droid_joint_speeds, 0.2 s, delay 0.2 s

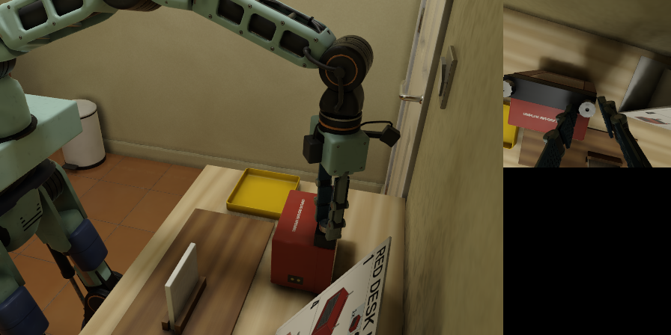R joints -7 61 -16 50 15 70 144, 701 7 175, 0 0 -100, 51 -86 0, 41. Torso joints 427. Base. Camera 745 -616 660, -24 81 -53, 96 29 0

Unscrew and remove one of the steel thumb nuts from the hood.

[0.01, 0.00, 0.00, 0.00, 0.01, 0.00, 0.01, 0.89, 0.000, 0.000, 0.000, 0.00]
